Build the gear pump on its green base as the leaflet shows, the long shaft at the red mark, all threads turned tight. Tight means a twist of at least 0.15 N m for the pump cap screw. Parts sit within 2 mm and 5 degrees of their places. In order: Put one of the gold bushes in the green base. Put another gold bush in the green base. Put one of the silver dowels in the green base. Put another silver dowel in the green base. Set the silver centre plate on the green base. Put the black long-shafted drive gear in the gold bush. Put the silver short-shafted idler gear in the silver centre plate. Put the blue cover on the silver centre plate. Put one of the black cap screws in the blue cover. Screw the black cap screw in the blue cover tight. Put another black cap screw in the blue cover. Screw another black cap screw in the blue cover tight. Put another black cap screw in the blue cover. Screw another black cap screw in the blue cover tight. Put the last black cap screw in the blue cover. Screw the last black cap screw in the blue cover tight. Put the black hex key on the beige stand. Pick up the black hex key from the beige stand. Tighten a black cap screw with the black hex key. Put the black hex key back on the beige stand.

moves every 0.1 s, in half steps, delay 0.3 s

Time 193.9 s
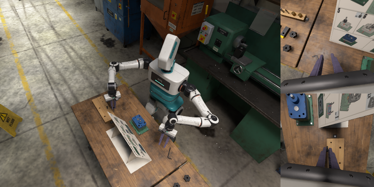C548 R454829496499600500413499450012e449776570 L553834413483594471414500551032e638783438

R563490474500394500500
R563490474500394500500
R563490474500394500500
R563490474500394500500e521474467
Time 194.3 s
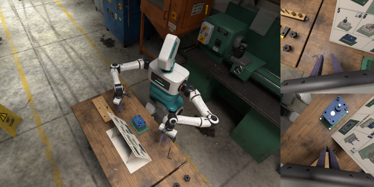C548 R468826490500600500479500402012e452775562 L553834413483594471414500551032e638783438

R564492472500392500500e524470466
R563494474500394500500e527484462
R556502476500406500500
R547506479500420500500
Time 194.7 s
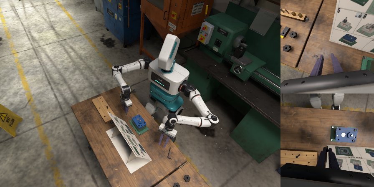C548 R482824484500600500557500418012e457772554 L553834413483594471414500551032e638783438

R533514488500444500500
R519520494498468499500
R508514496498484499500
hold
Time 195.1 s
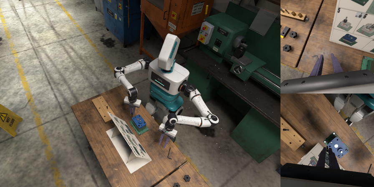C548 R494824479500600500597500477012e463770546 L553834413483594471414500551032e638783438

hold
hold
R500502500500490500500
R500504500500470500500
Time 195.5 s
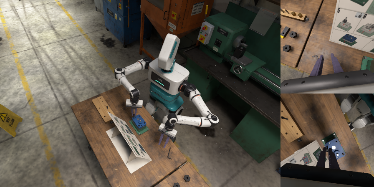C548 R497826478500600499600500493012e463772544 L553834413483594471414500551032e638783438

R500504500500466500500
R500504500500476500500
R500508500500488500500
R500510500
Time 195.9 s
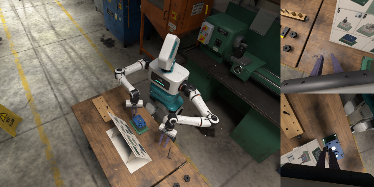C548 R497827478500600499600500507012e463772544 L553834413483594471414500551032e638783438

R500510500
R500510500
R500510500
R500510500
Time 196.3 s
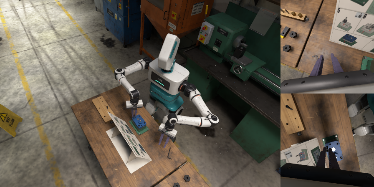C548 R497829478500600499599500515012e463773544 L553834413483594471414500551032e638783438

R500510500
R500510500
R500510500
R500510500
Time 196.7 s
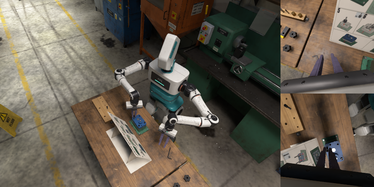C548 R497831478500600499599500515012e463774544 L553834413483594471414500551032e638783438

R500510500
R499512502
R499512502
R500510500
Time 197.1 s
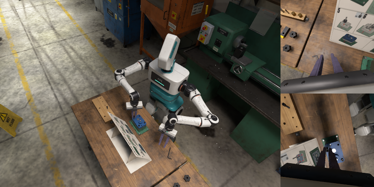C548 R497833478500600499599500515012e463775545 L553834413483594471414500551032e638783438

R500510500
R500510500
R500510500
R500510500
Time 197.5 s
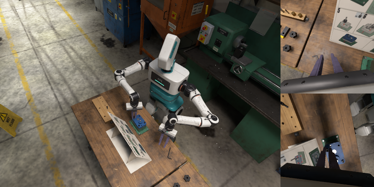C548 R497836478500600499599500515012e463777545 L553834413483594471414500551032e638783438

R500510500
R500510500
R500508500
R501504503502498501500
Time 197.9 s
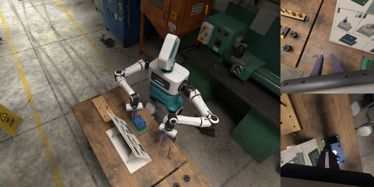C548 R497838478500600499599500515012e463778545 L553834413483594471414500551032e638783438

hold
hold
R499502502503550499504
R500500500503600499500
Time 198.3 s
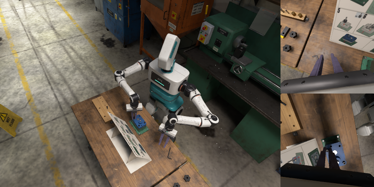C548 R497839477500600499599500515012e463778545 L553834413483594471414500551032e638783438

R500500500500616500500
R500500500500616500500
R498500499500616500500
R498500499500616500500
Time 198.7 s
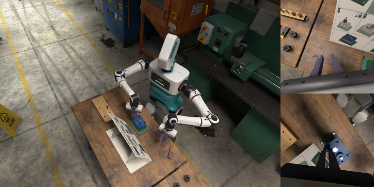C548 R497839477500600500594500467012e463778544 L553834413483594471414500551032e638783438

R497500501500616500500
R497500501500616500500
R497500501500616500500
R497500503500616500500
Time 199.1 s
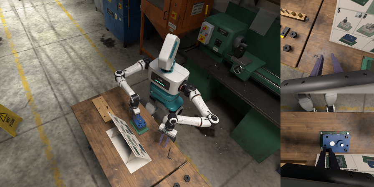C548 R497839477500600500533500406012e463778544 L553834413483594471414500551032e638783438

R497500503500616500500
R497500503500616500500
R499500504502616501500
R499500504502616501500
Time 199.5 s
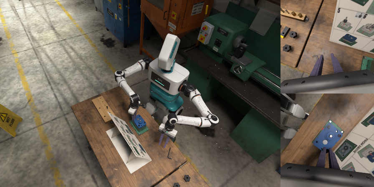C548 R497839477500600499447500415012e463778544 L553834413483594471414500551032e638783438

R498500506500616500500
R498500506501616498500
R500500506503616499500
R501500504503616499500
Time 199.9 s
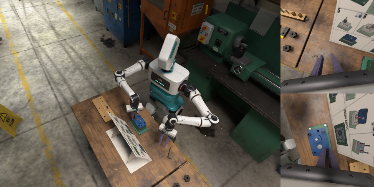C548 R497839477500600499401500488012e463778544 L553834413483594471414500551032e638783438

R501500504502616501500
R501500504502616501500
R503500505501616498500
R503500505501616498510
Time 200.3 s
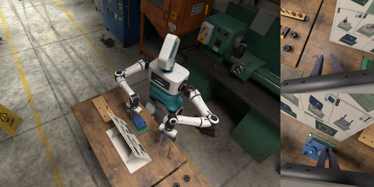C548 R497839477500600499429501571012e463779544 L553834413483594471414500551032e638783438

R503500503503616499506
R503500503503598499500
R501500503500516500500
R500500500500428500500
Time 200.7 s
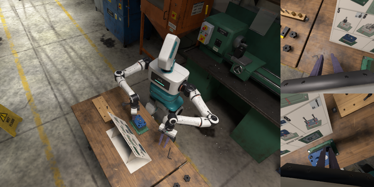C548 R497839477500600499511501599012e463779545 L553834413483594471414500551032e638783438

R500500500502390501500
R500500500502384501500
R500500500500384500500
R500500500500384500500
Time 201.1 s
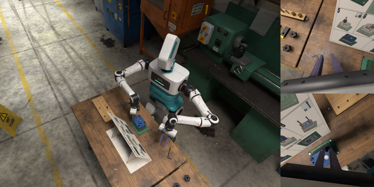C548 R497839477500600500503500600018e463779544 L553834413483594471414500551032e638783438

R500500500500384500500
R500500500500384500500
R500500500500384500500
R500500500500384500500
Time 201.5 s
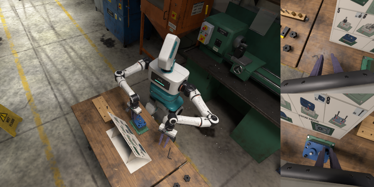C548 R497839478500600500424500565018e463779544 L553834413483594471414500551032e638783438

R500500500500384500500
R500500500500384500500
R500500500500384500500
R500500500500384500500
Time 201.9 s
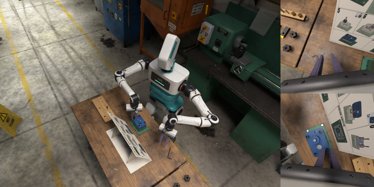C548 R497839478500600500402500481018e463778544 L553834413483594471414500551032e638783438

R500500500500384500500
R500500500500384500500
R500500500500384500500
R500500500500384500500
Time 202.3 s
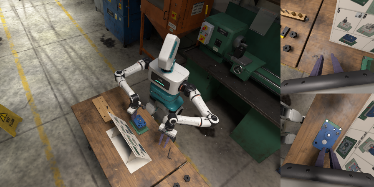C548 R497839478500600500454500411018e463778544 L553834413483594471414500551032e638783438

R500500500500384500500
R500500500501384503500
R500500500501384503500
R500500500500384500490
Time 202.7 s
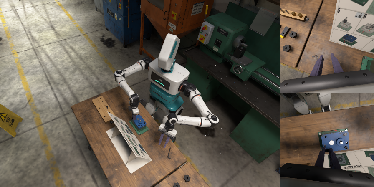C548 R497839478500600499541499409018e463779545 L553834413483594471414500551032e638783438

R500500500500384500500
R500500500500392500500
R500500500500434500500
R500500500500478500500
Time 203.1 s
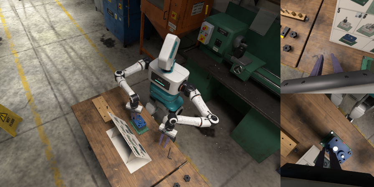C548 R497839477500600500597500475018e463778544 L553834413483594471414500551032e638783438

R500500500
hold
hold
hold
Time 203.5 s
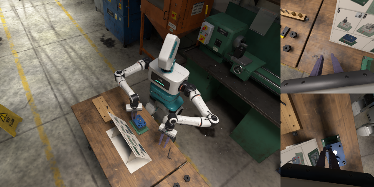C548 R497839477500600500599500516012e463779544 L553834413483594471414500551032e638783438

R500500500500550500500
R500500500500600500500
R500500500500614500500
R500500500500616500500
R498500499500616500500
R498500499500616500500
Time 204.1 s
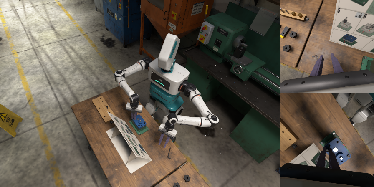C548 R497839477500600500594500467012e463779544 L553834413483594471414500551032e638783438

R497500501500616500500
R497500501500616500500
R497500501500616500500
R497500503500616500500
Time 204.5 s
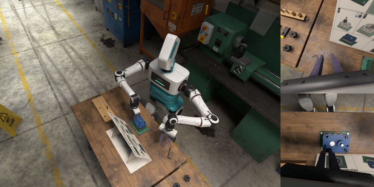C548 R497839477500600500534500406012e463779544 L553834413483594471414500551032e638783438

R497500503500616500500
R497500503500618500500
R499500504500618500500
R498500506503616499500
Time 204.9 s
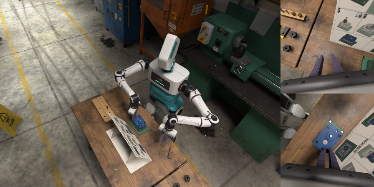C548 R497839477500600499448499415012e463779544 L553834413483594471414500551032e638783438

R498500506503616499500
R498500506502616501500
R501500504502616501500
R501500504500616500500
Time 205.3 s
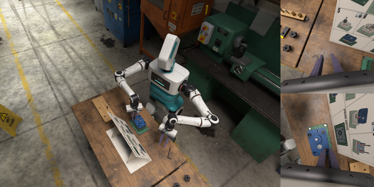C548 R497839477500600499401500489012e463779544 L553834413483594471414500551032e638783438

R501500504500616500500
R501500504503616499500
R501500504503616499500
R501500503501614498510
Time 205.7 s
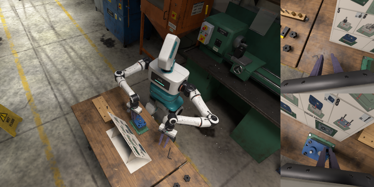C548 R497840477500600499429501571012e463779544 L553834413483594471414500551032e638783438

R501500503501614498506
R501500503500600500500
R501500503502518501500
R500500500502428501500
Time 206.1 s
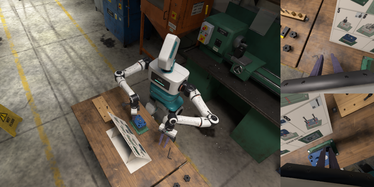C548 R497840477500600499510501599012e463779544 L553834413483594471414500551032e638783438

R500500500500390500500
R500500500500384500500
R500500500500384500500
R500500500500384500500
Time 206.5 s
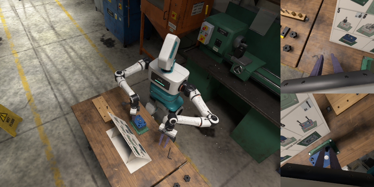C548 R497840477500600500503500600018e463779544 L553834413483594471414500551032e638783438

R500500500500384500500
R500500500500384500500
R500500500500384500500
R500500500500384500500
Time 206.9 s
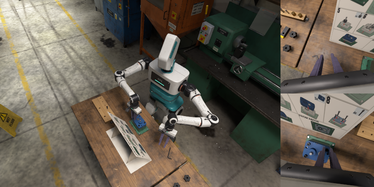C548 R497840478500600500424500565018e463779544 L553834413483594471414500551032e638783438

R500500500500384500500
R500500500500384500500
R500500500500384500500
R500500500500384500500
